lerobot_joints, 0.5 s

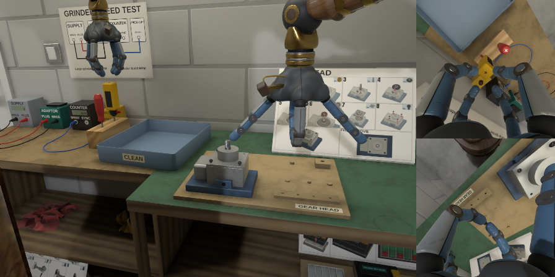R joints 56 74 -116 113 63 -74 50, 557 -235 1000, 0 0 -100, 97 25 0, 7, tips 0 -13 163, 144 0 160, 0 14 163, -144 0 160. L joints 55 76 -88 70 76 -86 24, 776 513 1131, 0 0 -100, -99 -16 0, 52, tips 0 36 179, 36 0 179, 0 -35 178, -35 0 179. Torso joints 581. Base. Camera -123 -333 1251, 85 41 -33, 42 -91 -4
{"right_j1.pos": 56.1, "right_j2.pos": 73.6, "right_j3.pos": -115.8, "right_j4.pos": 113.0, "right_j5.pos": 63.4, "right_j6.pos": -74.1, "right_j7.pos": 49.8, "right_grip.pos": 4, "right_thumb_x.pos": 0.0, "right_thumb_y.pos": -12.8, "right_thumb_z.pos": 162.8, "right_index_x.pos": 143.6, "right_index_y.pos": 0.1, "right_index_z.pos": 159.8, "right_middle_x.pos": -0.2, "right_middle_y.pos": 13.6, "right_middle_z.pos": 162.8, "right_ring_x.pos": -143.7, "right_ring_y.pos": -0.1, "right_ring_z.pos": 159.7, "left_j1.pos": 55.4, "left_j2.pos": 75.9, "left_j3.pos": -88.3, "left_j4.pos": 69.6, "left_j5.pos": 76.0, "left_j6.pos": -86.4, "left_j7.pos": 23.8, "left_grip.pos": 26, "left_thumb_x.pos": 0.0, "left_thumb_y.pos": 36.1, "left_thumb_z.pos": 178.8, "left_index_x.pos": 36.0, "left_index_y.pos": 0.0, "left_index_z.pos": 179.0, "left_middle_x.pos": 0.1, "left_middle_y.pos": -35.3, "left_middle_z.pos": 178.4, "left_ring_x.pos": -35.4, "left_ring_y.pos": 0.0, "left_ring_z.pos": 178.8, "t1.pos": 581.5, "forward.pos": 0.0, "left.pos": 0.0, "turn_left.pos": 0.0}

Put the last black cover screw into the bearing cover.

{"right_j1.pos": 45.3, "right_j2.pos": 74.4, "right_j3.pos": -114.3, "right_j4.pos": 110.9, "right_j5.pos": 65.7, "right_j6.pos": -73.9, "right_j7.pos": 35.9, "right_grip.pos": 3, "right_thumb_x.pos": 0.0, "right_thumb_y.pos": -12.3, "right_thumb_z.pos": 162.6, "right_index_x.pos": 143.6, "right_index_y.pos": 0.0, "right_index_z.pos": 159.9, "right_middle_x.pos": -0.3, "right_middle_y.pos": 13.4, "right_middle_z.pos": 161.8, "right_ring_x.pos": -143.7, "right_ring_y.pos": -0.1, "right_ring_z.pos": 159.9, "left_j1.pos": 55.5, "left_j2.pos": 75.9, "left_j3.pos": -88.3, "left_j4.pos": 69.7, "left_j5.pos": 76.0, "left_j6.pos": -86.4, "left_j7.pos": 23.8, "left_grip.pos": 27, "left_thumb_x.pos": 0.0, "left_thumb_y.pos": 36.0, "left_thumb_z.pos": 178.9, "left_index_x.pos": 35.6, "left_index_y.pos": 0.0, "left_index_z.pos": 178.3, "left_middle_x.pos": 0.1, "left_middle_y.pos": -35.5, "left_middle_z.pos": 178.5, "left_ring_x.pos": -35.8, "left_ring_y.pos": 0.0, "left_ring_z.pos": 178.6, "t1.pos": 582.1, "forward.pos": 0.0, "left.pos": 0.0, "turn_left.pos": 0.0}
